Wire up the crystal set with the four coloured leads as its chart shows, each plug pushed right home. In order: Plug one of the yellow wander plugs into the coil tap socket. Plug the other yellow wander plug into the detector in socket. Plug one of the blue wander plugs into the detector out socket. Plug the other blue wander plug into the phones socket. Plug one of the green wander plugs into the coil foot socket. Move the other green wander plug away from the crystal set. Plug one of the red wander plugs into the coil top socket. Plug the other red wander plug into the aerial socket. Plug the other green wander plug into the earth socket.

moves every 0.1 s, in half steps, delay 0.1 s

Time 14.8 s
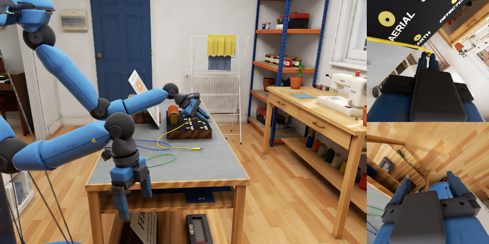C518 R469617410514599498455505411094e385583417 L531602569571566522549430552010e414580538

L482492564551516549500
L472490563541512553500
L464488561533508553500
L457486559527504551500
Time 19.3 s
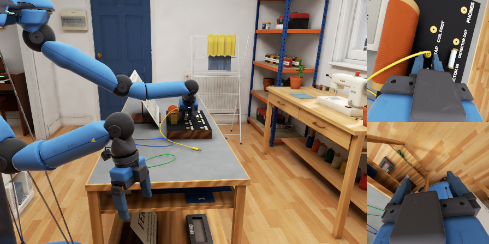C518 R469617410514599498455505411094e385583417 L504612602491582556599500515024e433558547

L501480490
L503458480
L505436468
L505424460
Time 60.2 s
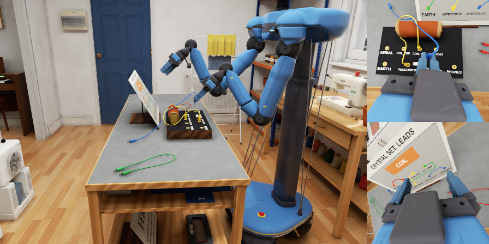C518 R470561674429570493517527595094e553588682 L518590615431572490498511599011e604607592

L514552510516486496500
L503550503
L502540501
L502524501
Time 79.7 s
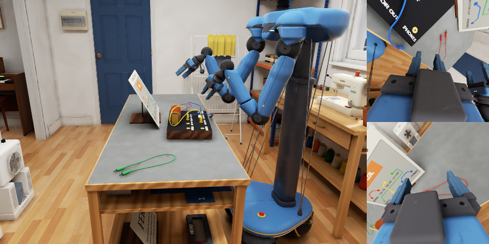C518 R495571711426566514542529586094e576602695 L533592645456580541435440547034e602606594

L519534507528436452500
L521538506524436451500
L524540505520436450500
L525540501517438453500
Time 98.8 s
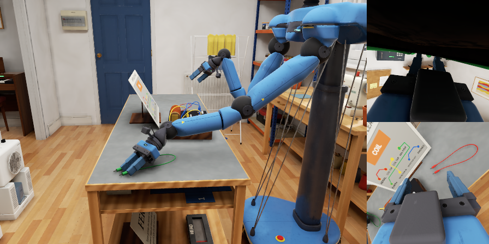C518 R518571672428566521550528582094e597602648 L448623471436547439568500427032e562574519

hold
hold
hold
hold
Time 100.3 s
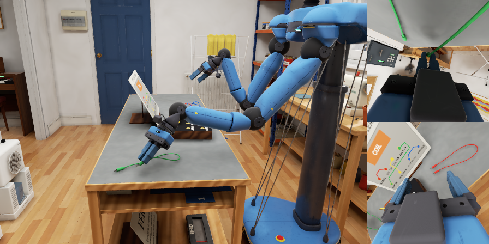C518 R518571672428566521550528582094e597602648 L469613473448571452576513437011e576588518

L597492531544476483500
L597490539544474483500
L594488549542472483500
L590484556540468482500
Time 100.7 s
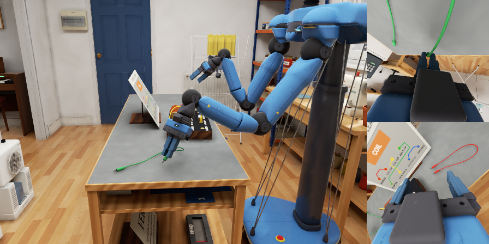C518 R518571672428566521550528582094e597602648 L488611480463587468587521455011e580591517

L573476566536466491500
L549464578531464502500
L520456586525464513500
L495452594521466522500
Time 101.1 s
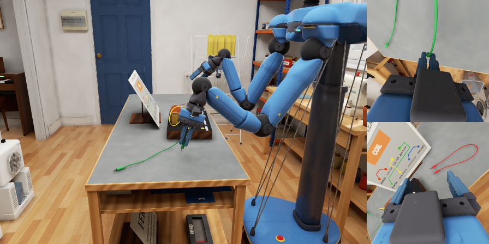C518 R518571672428566521550528582094e597602648 L502603497469594483595529487011e584594520

L485452600518468524500
L484456601519472522500
L484462601517474519500
L486466602516476517500
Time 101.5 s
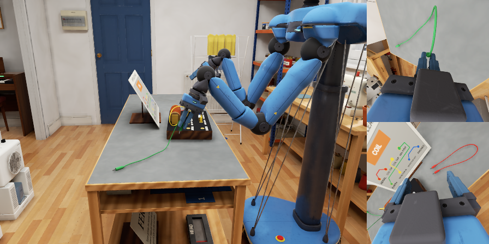C518 R518571672428566521550528582094e597602648 L498593520457589487588545513011e583594529

L489468605517478515500
L493470606520480512500
L498474605520480510500
L500478606518480509500
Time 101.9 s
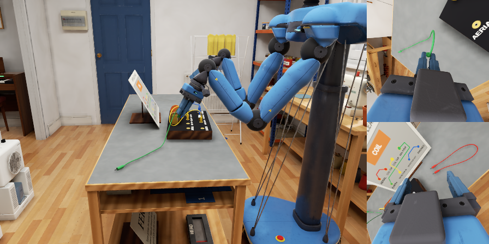C518 R518571672428566521550528582094e597602648 L497587540451587491581549531011e582593536

L504484607519480507500
L509488608522480504500
L516490608524478503500
L520494607527478501500
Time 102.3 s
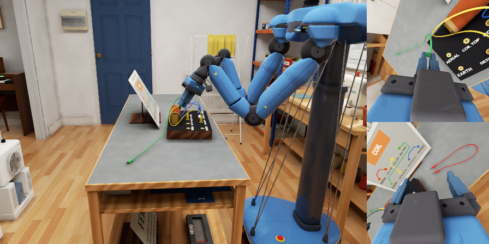C518 R518571672428566521550528582094e597602648 L499584564448585496572547551011e582592547

L526500607527480499500
L533504607530480496500
L542508603531478492500
L549512599532478490500
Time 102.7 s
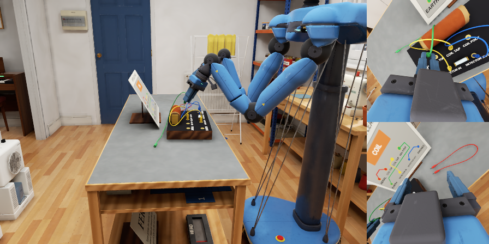C518 R518571672428566521550528582094e597602648 L507585591450586507561529573011e585590558

L554518596533480486500
L556524590534482482500
L535532574527486485500
L507538556517492490500
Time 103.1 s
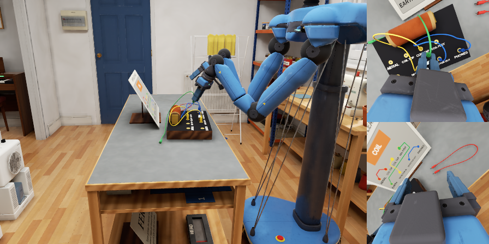C518 R518571672428566521550529582094e597602648 L517590610458588520552505585011e590592563

L483540539510496494500
L468542524
L464540519
L464538517
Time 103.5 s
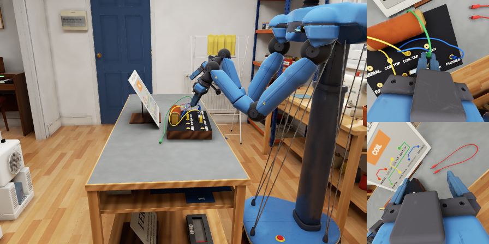C518 R517571672428566521550528582094e597602648 L512600617460589523550500587011e589591563

L474528511
L486514506
L493506504
L496504501
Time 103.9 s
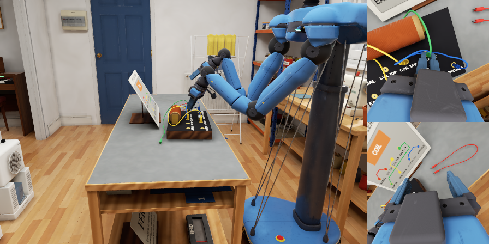C518 R518571672428566521550528582094e597602648 L508604619460589523550500586011e588590564

hold
hold
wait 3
L501504498502500501500
L501510496
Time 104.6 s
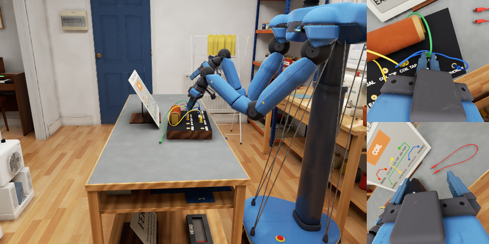C518 R518571672428566521550529582094e597602648 L508604619460588524550500586011e588590563

L499514496
L499514498
L501514498
L500514500
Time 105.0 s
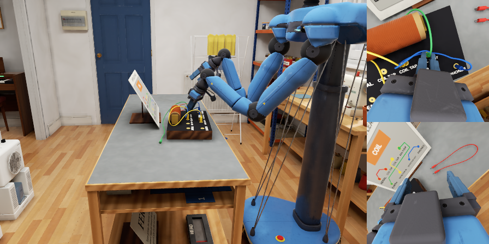C518 R518571672428566521550528582094e597602648 L508607619460588524550499586011e589591562

hold
hold
L500504500500500500500
hold
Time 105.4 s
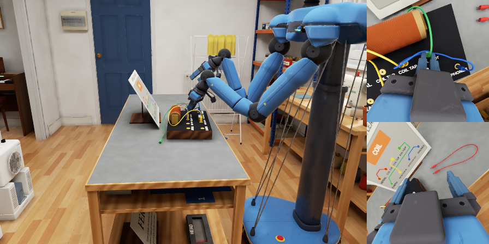C518 R518571672428566521550529582094e597602648 L508608618459588524550500586011e590592562

L500506500
L500512500
L500518500
L499522502
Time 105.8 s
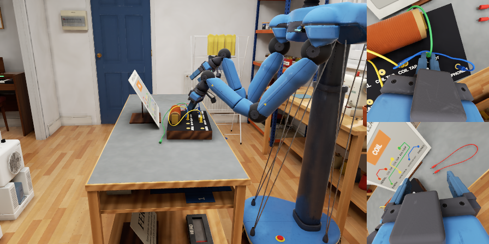C518 R518571672428566521550529582094e597602648 L508609618459588525550500586011e590592562

L499524502
L500528500
L502532501
hold
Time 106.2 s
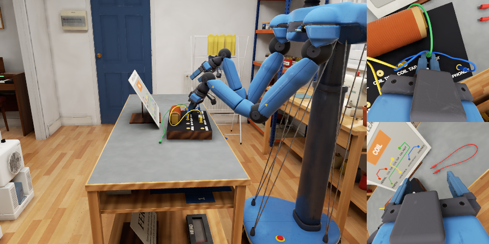C518 R518571672428566521550529582094e597602648 L508610618457587525550500587011e591593561

L500524500
L499514502
L499506502497500495514
L499504502499500496500
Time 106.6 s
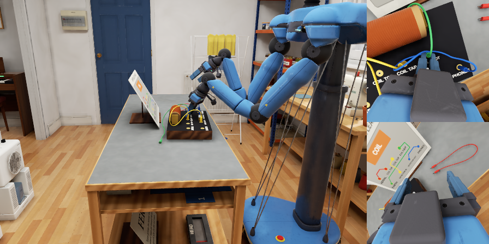C518 R518571672428566521550528582094e597602648 L508611618458587524550500587011e591593561

L499502502
hold
hold
hold
hold
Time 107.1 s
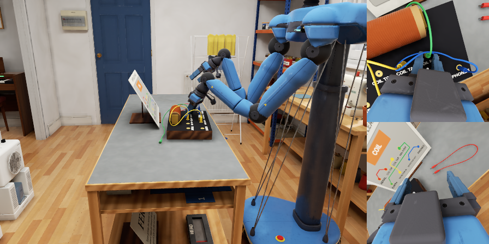C518 R518571672428566521550528582094e597602649 L508611619459588525550499587025e590593561

hold
L500500500500500500490
L500500500500500500490
L500500500500500500490
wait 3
L500500500500500500490
L500500500500500500485
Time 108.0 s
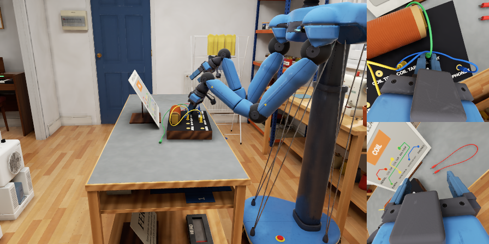C518 R518571672428566521550528582094e597602648 L508611619459588525550499587015e590592561

hold
hold
hold
hold
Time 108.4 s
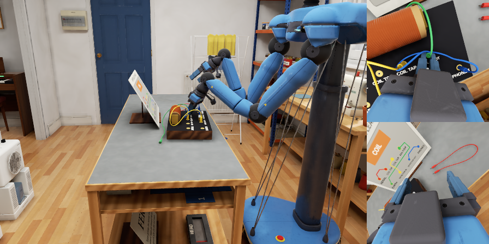C518 R518571672428566521550528582094e597602648 L508611619459588524550499587011e590592561

L502502501
L502508501
L502512501
L501516502
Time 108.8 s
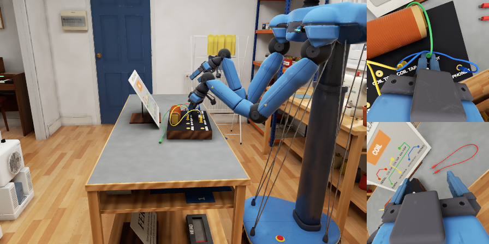C518 R518571672428566521550529582094e597602648 L508611619458587525550499587011e591593561

L501518502
L501518502
L502520501
hold
L501516502
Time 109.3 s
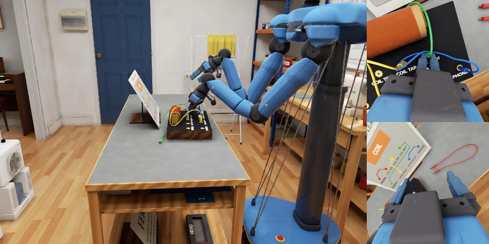C518 R518571672428566521550529582094e597602648 L508611619457587525550500587011e591593561

L501510502
L501508502499502496514
L501504502
L501504502499500498500
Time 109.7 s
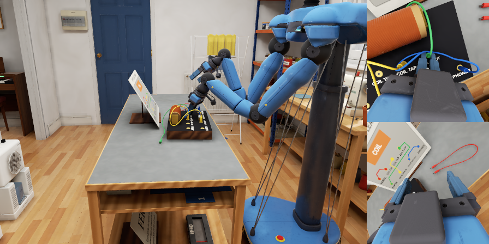C518 R518571672428566521550528582094e597602648 L508611619459588525550499586011e591593561

hold
hold
L500500500
hold
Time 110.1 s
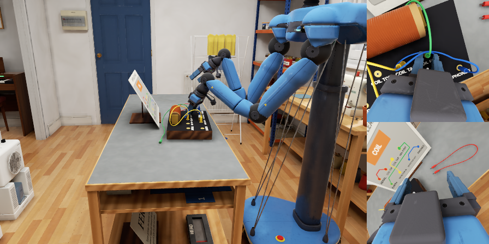C518 R518571672428566521550529582094e597602649 L508612619459588524550500586025e591593562

hold
hold
hold
L512482493
L525462484
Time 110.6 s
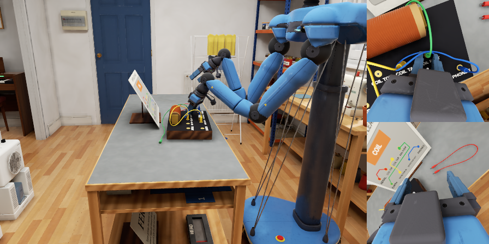C518 R518571672428566521550529582094e597602648 L508611619459588524550499586025e591593561

L540442476
L549432472
L542440476
L529460485500500500500
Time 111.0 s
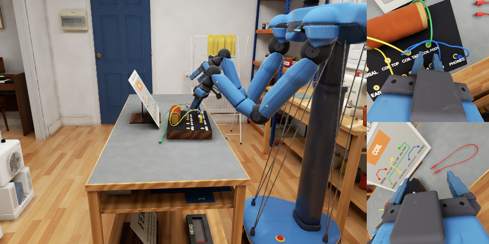C518 R518571672428566521550529582094e597602648 L516600614459588524550499587025e593594560

L514482494
hold
hold
hold
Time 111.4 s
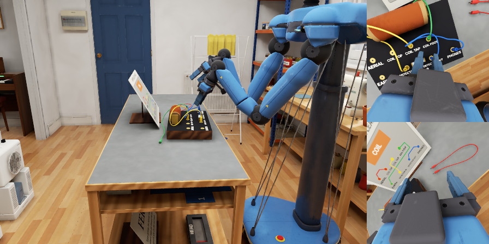C518 R518571672428566521550529582094e597602648 L520595612459588524550499587025e593594560

L501498498
L493494494498502499500
L480490484496506501500
L459484468494514500507
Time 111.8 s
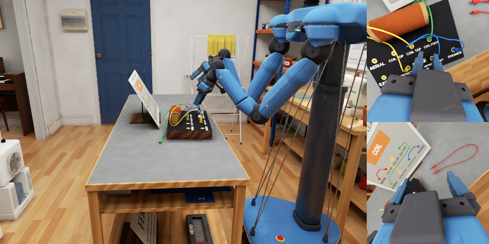C518 R518571672428566521550529582094e597602648 L518594611459588524551500586025e592594561

L437476449489522501500
L426472436485526500500
L424474429486528498500
L425482425485530496500
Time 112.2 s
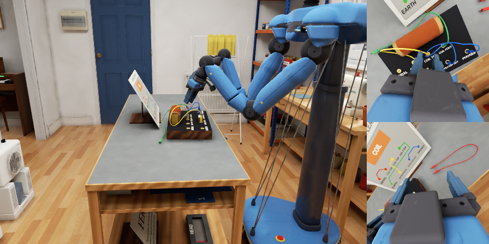C518 R518571672428566521550529582094e597602648 L504589599463590523565507575032e582588558

L426490421483532495500
L429502420483534493500
L434514417482538491500
L440524417480540490500
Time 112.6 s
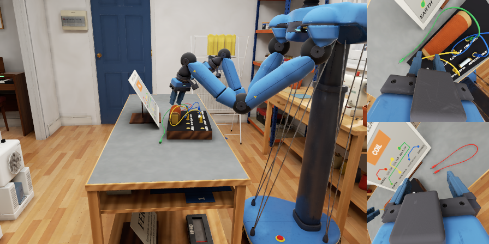C518 R518571672428566521550529582094e597602648 L486589580476595519585512551032e565576550

L447534415480544488500
L458544413479548486500
L466552412477550485500
L477560417479548486500
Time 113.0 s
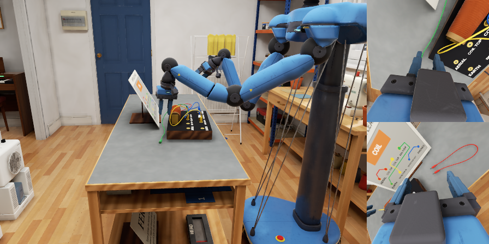C518 R518571672428566521550528582094e597602648 L476599560492599509598507516032e556565543

L487566426482544489500
L494564446486532492500
L497552474491518495500
L500536492
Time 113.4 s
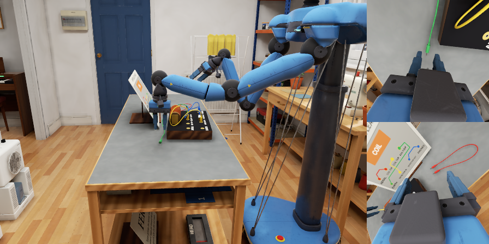C518 R517571672428566521550528582094e597602648 L474611549500600501600500492032e553561540

L500520500
L500510500
hold
hold
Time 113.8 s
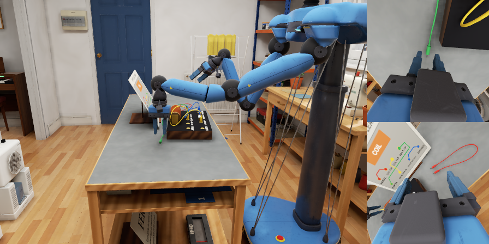C518 R518571672428566521550528582094e597602648 L474615548500600500600500490032e553561539

hold
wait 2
L501514502
L501530502500498500500
L502540501
